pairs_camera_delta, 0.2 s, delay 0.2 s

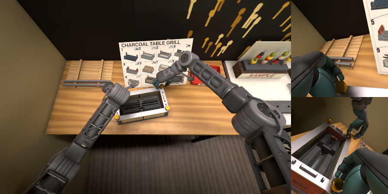R 97 -65 789, -3 41 91, -99 14 -9, 32, tips 15 23 124, 23 70 125, 6 71 126, -10 40 66. L -176 -17 768, -1 38 92, 71 65 -27, 32, tips 15 -23 125, 24 -70 126, 7 -70 125, -10 -41 66. Base. Head 1 66. Camera 825, 0 -40 -91

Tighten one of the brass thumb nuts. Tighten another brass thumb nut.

R: position x=+0 y=-1 z=-1 rotation rx=+0.0 ry=-3.8 rz=-8.8 grip=+1 thumb thumb_x=+0 thumb_y=+0 thumb_z=+0 index index_x=+0 index_y=+0 index_z=+0 middle middle_x=+0 middle_y=+0 middle_z=+0 ring ring_x=+0 ring_y=+0 ring_z=-1 | L: position x=+0 y=+0 z=-1 rotation rx=-0.3 ry=-4.0 rz=-7.8 grip=+1 thumb thumb_x=+0 thumb_y=+0 thumb_z=+0 index index_x=+0 index_y=+1 index_z=+0 middle middle_x=+0 middle_y=+0 middle_z=+0 ring ring_x=+0 ring_y=+0 ring_z=+0 | base forward=+0 left=+0 turn_left=+0.0 | head pan=+0.1 tilt=+0.0
